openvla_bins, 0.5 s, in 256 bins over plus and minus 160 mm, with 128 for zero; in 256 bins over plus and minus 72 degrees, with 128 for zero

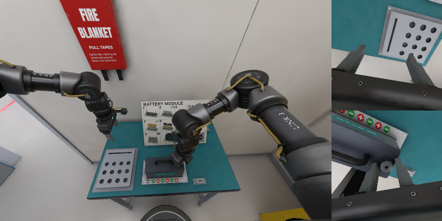R 76 257 589, 0 71 71, 79 -44 44, 33. L -273 113 619, 0 71 70, 4 70 -71, 84. Base. Head -2 45. Camera 711, 0 -71 -70

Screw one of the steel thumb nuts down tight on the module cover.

128 128 128 128 56 57 77 128 128 128 128 128 128 194 128 128 128 128 128
